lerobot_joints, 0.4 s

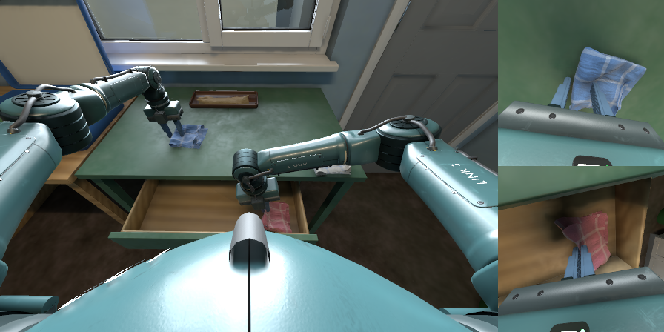R joints 77 13 -105 100 -106 90 -90, 365 -50 701, -1 -27 -96, 1 -96 27, 3. L joints 85 21 -102 30 105 -78 7, 641 283 769, 1 -9 -100, 0 -100 9, 38. Torso joints 284. Base. Head 0 50. Camera 107 0 1208, 65 0 -76, 0 -100 0
{"right_j1.pos": 77.1, "right_j2.pos": 13.3, "right_j3.pos": -105.2, "right_j4.pos": 99.5, "right_j5.pos": -105.5, "right_j6.pos": 90.4, "right_j7.pos": -90.4, "right_grip.pos": 3, "left_j1.pos": 85.2, "left_j2.pos": 21.3, "left_j3.pos": -102.4, "left_j4.pos": 29.8, "left_j5.pos": 105.3, "left_j6.pos": -78.1, "left_j7.pos": 7.1, "left_grip.pos": 34, "t1.pos": 284.0, "forward.pos": 0.0, "left.pos": 0.0, "turn_left.pos": 0.0, "pan.pos": 0.1, "tilt.pos": 49.8}

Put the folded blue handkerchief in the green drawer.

{"right_j1.pos": 73.7, "right_j2.pos": 1.0, "right_j3.pos": -108.6, "right_j4.pos": 85.5, "right_j5.pos": -105.6, "right_j6.pos": 94.3, "right_j7.pos": -90.4, "right_grip.pos": 4, "left_j1.pos": 84.6, "left_j2.pos": 20.9, "left_j3.pos": -102.3, "left_j4.pos": 29.1, "left_j5.pos": 105.2, "left_j6.pos": -77.8, "left_j7.pos": 6.8, "left_grip.pos": 34, "t1.pos": 284.0, "forward.pos": 0.0, "left.pos": 0.0, "turn_left.pos": 0.0, "pan.pos": 0.1, "tilt.pos": 49.8}
